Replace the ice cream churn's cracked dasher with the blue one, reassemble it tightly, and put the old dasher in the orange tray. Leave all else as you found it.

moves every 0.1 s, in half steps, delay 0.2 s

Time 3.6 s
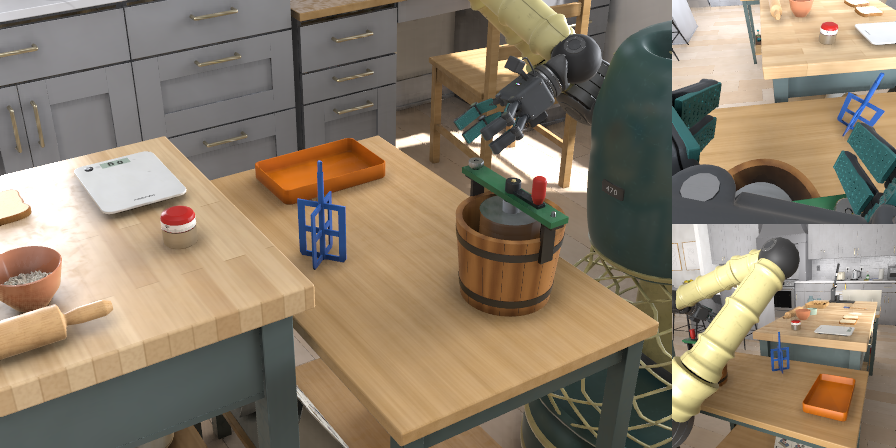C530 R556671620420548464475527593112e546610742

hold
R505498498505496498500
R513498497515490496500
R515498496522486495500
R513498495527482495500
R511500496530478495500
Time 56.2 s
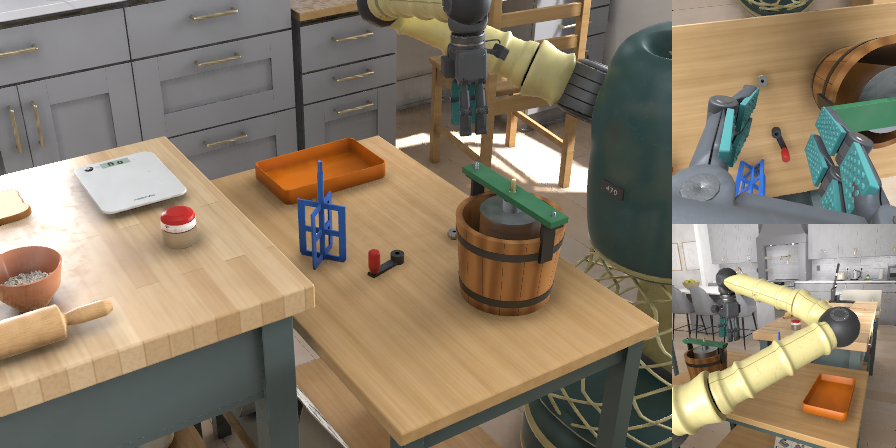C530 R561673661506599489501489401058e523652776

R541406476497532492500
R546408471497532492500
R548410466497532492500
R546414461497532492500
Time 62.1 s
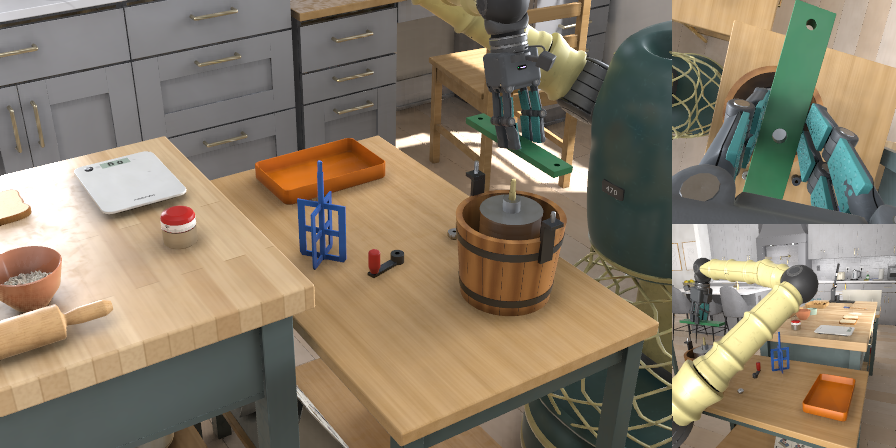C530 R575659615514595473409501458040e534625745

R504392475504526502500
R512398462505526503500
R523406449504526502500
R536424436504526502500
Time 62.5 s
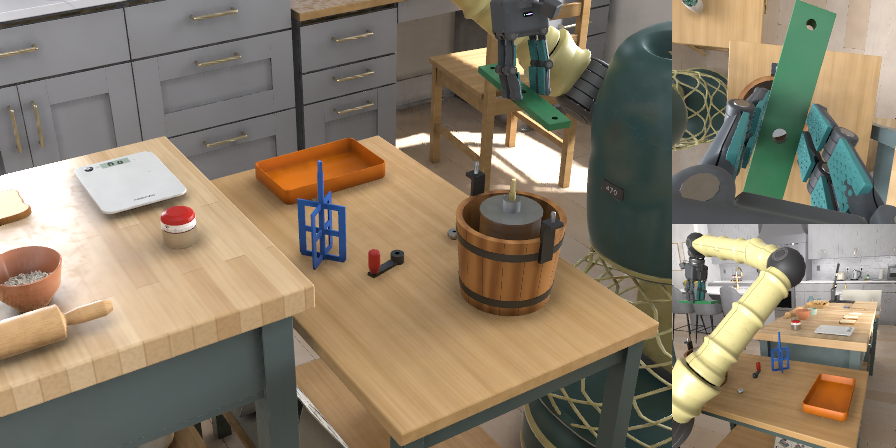C530 R576638611509596474404502473040e545611738

R545442427504526502500
R553464415503526504500
R555486407501526503500
R540516410499526502500
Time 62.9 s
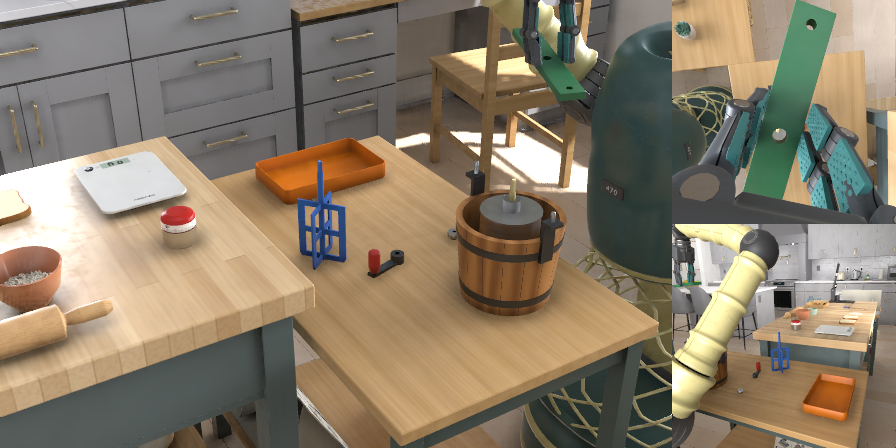C530 R584623597504597476400502493040e560600720

R517540417500524500500
R484560434500524500500
R457576447499526502500
R438584467501526503500
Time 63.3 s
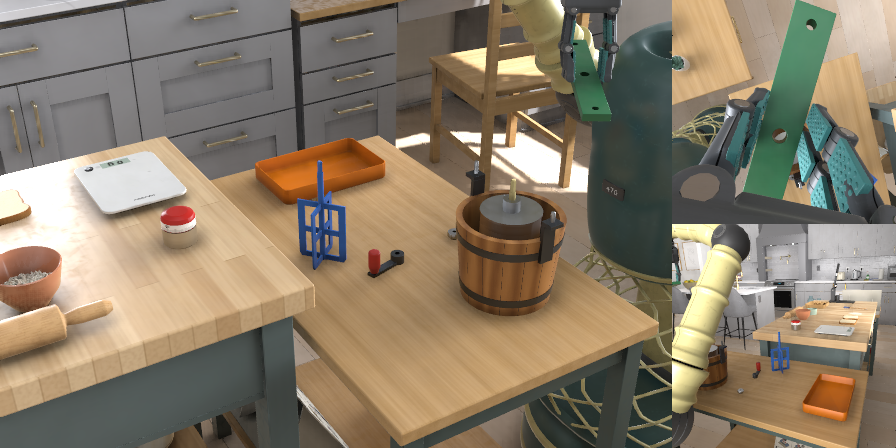C530 R590630576497597477401501515040e568599705

R432586480501526503500
R431584486499526502500
R431586490499526502500
R433592491499526502500
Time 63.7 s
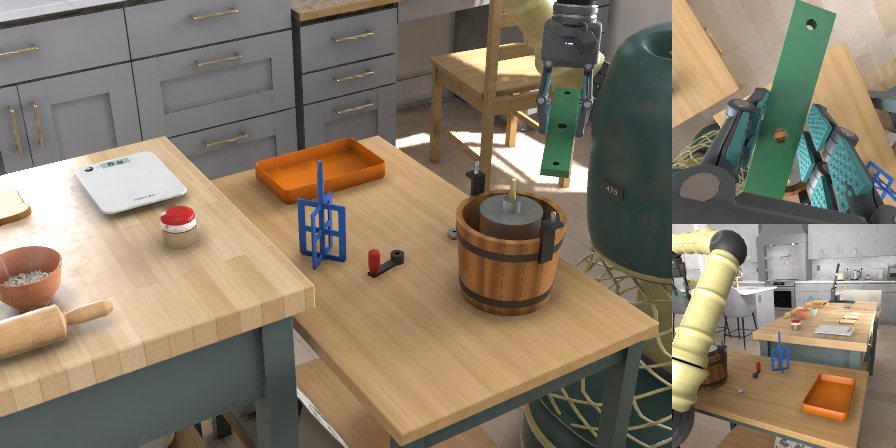C530 R578646570492597479405499532040e564603701

R439594492498526504500
R447596494498526504500
R453600492498526504500
R460604491499528502500
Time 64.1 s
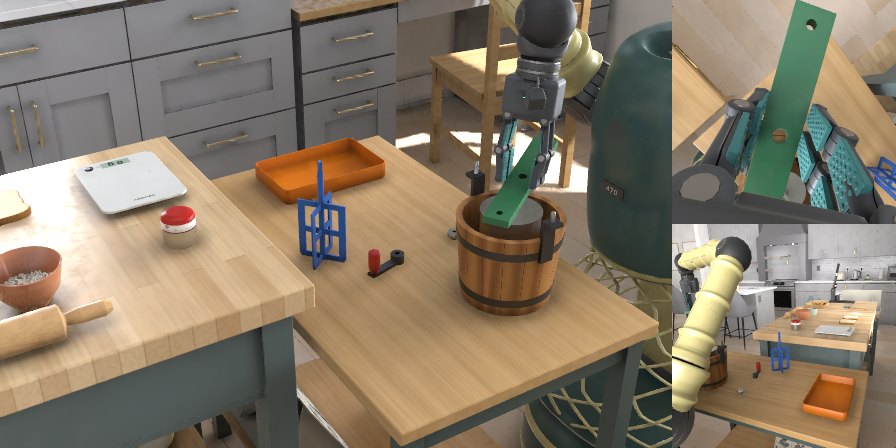C530 R563669567486597480415498553040e560607698

R466604492497526501500e499514475
R474606494496526503500e503512472
R480608495496526504500
R486610493496526503500
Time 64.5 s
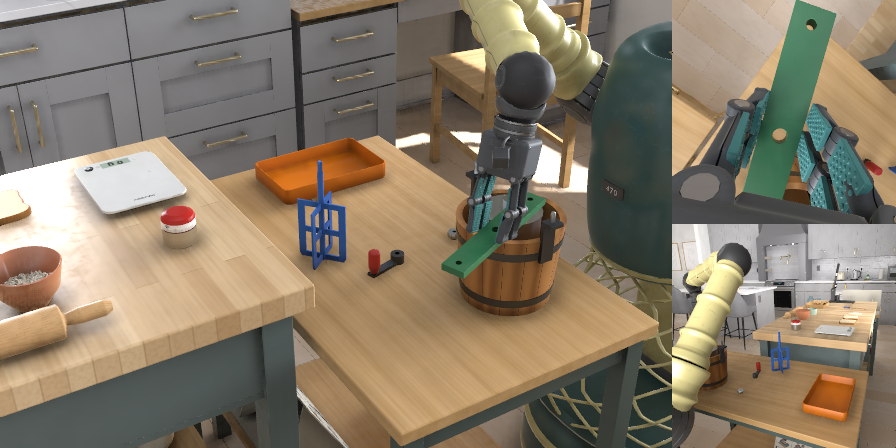C530 R555691565480596482428498569040e560610692

R490612493496524503500
R492612494496522503500
R496610498496520503500
R498606499496516503500e512522454
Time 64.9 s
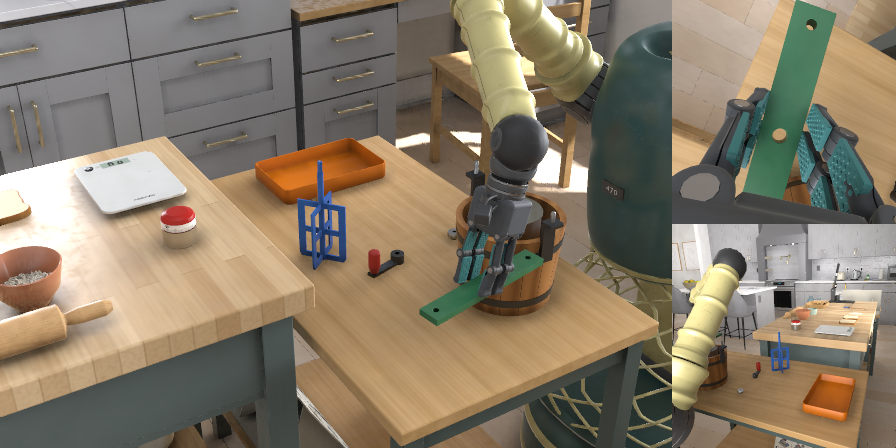C530 R552716562475595483442499582040e561615683

R500600500497510501500e508526457
R501584503500504500500
R501562503500502500500
R501542503
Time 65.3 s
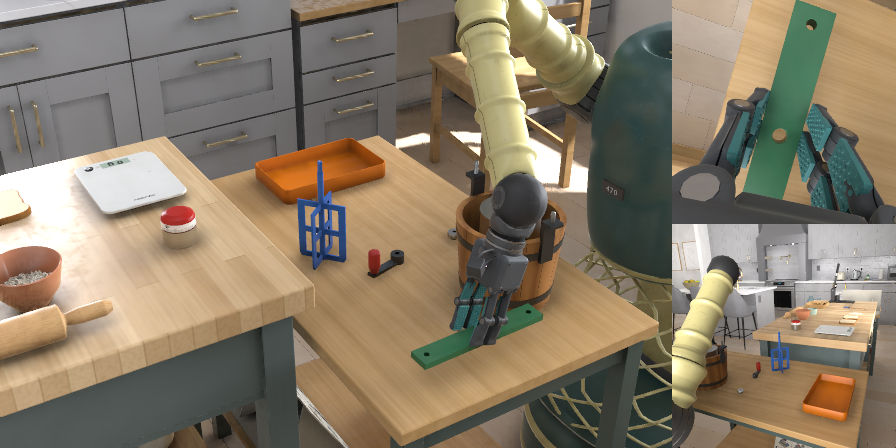C530 R552735561472595484449500586040e563621674

R501530503500500500518
R501516503500500500500
hold
hold
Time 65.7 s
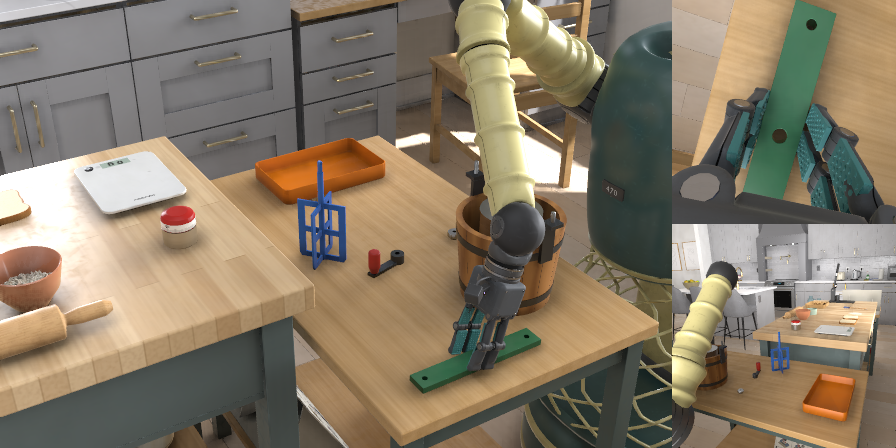C530 R552744562472595484450500587056e563623671

hold
hold
R500478500
R501452503500498500492
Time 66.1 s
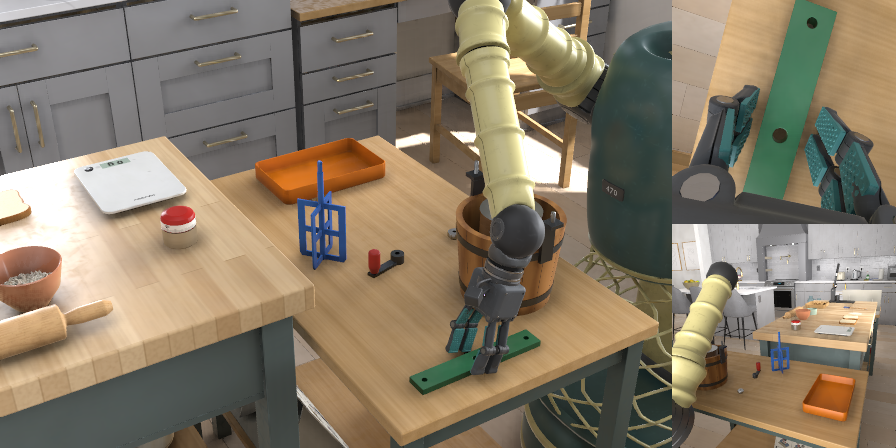C530 R552744562472595484450500587058e562623671

R504424511501490498500
R510406521502480496500
R514400534504472497500e482462576
R518402545504466497500e480462586
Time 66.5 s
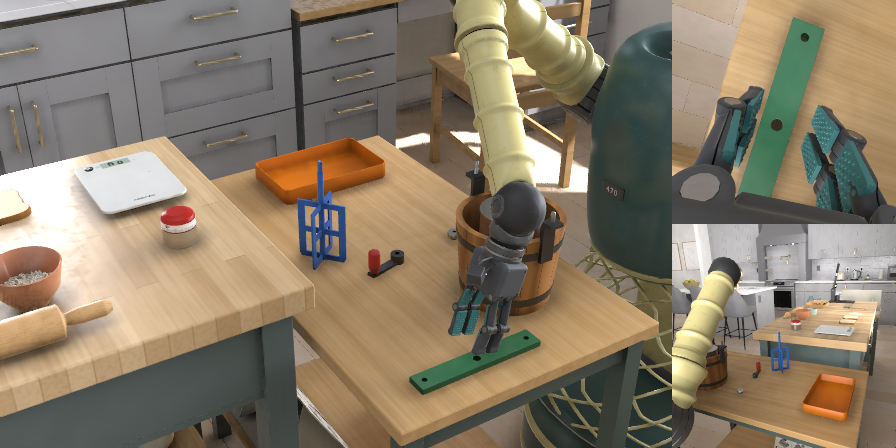C530 R553727565475595482441500581050e560618680

R523408554502464496500
R523412561501462498500
R527416567501462498500
R531418571501462498500
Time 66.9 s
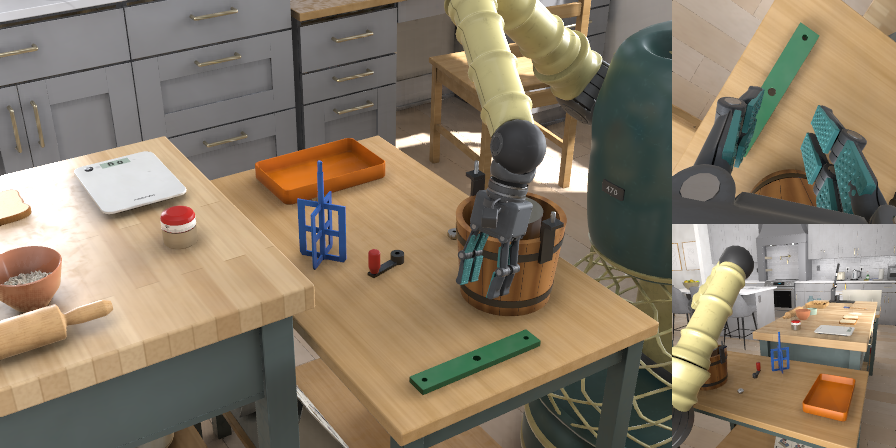C530 R558707578481595476421500562050e556610700

R532424574501462498500
R532428579501462498500
R535432582501464498500
R534438584498464499500
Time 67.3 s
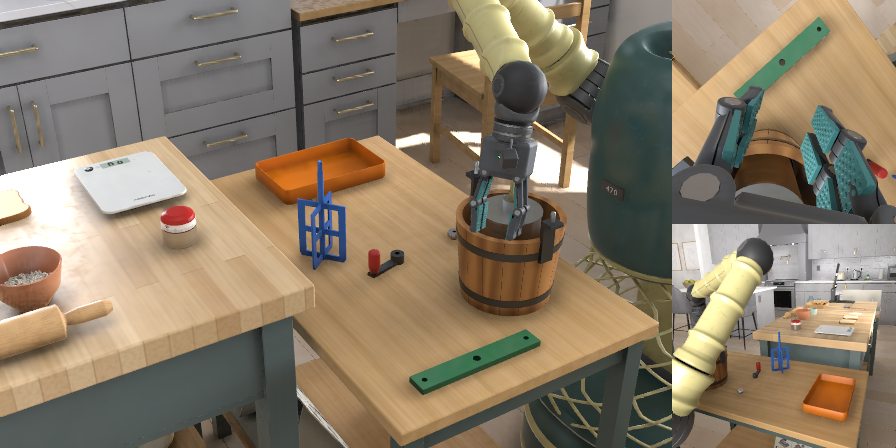C530 R565690594489595472407500537050e550608723

R534448584498468499500
R533460581498472499500
R526484560500482500500
R515504537501492498500
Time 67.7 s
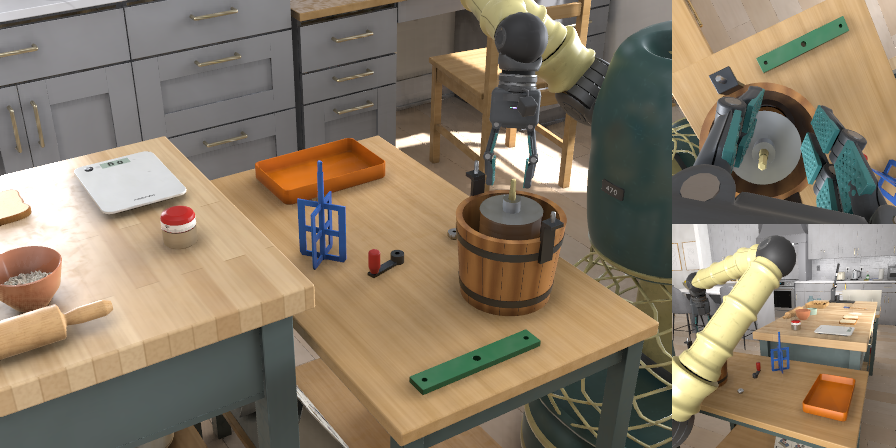C530 R572680611494594468401500517050e546610745

R508510515
R504504506
R502500501502500501500
hold
